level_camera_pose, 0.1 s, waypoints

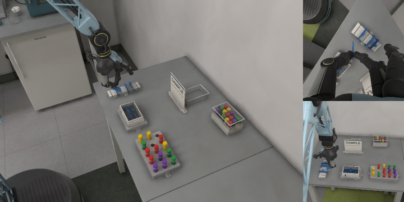R -214 784 969, 8 99 12, 51 -14 85, 0, tips 0 -11 175, 30 96 176, 0 9 178, -30 95 176. Base. Camera 910, -4 68 73, 100 5 0
R446696492508599512551486585000t500500500i500500500m500500500r500500500 B500500500

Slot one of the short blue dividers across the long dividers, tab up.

R450696487505599514531485594001t500509496i500499501m500487493r500501500
